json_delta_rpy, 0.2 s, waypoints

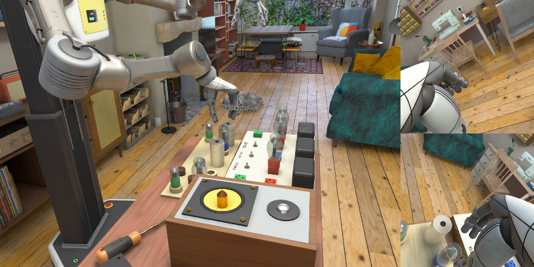R 581 -191 141, 0 0 -100, 87 50 0, 45, tips 14 20 134, 26 81 136, 6 81 135, -11 44 71. L 677 166 397, 0 0 -100, -100 0 0, 104, tips 9 10 133, 25 -112 135, 7 -113 135, -11 -113 131. Camera 607 -1113 488, -10 91 -40, 99 9 -5

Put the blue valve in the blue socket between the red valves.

{"right": {"position": {"x": -0.6, "y": -0.1, "z": -4.4}, "rotation": {"roll": -0.1, "pitch": 0.2, "yaw": -0.2}, "thumb": {"thumb_x": -0.2, "thumb_y": 0.0, "thumb_z": 0.0}, "index": {"index_x": 0.0, "index_y": 0.1, "index_z": 0.0}, "middle": {"middle_x": 0.0, "middle_y": -0.2, "middle_z": 0.0}, "ring": {"ring_x": 0.0, "ring_y": 0.0, "ring_z": 0.1}}, "left": {"position": {"x": 1.0, "y": 0.2, "z": -0.9}, "rotation": {"roll": 0.0, "pitch": 0.1, "yaw": 0.0}}}
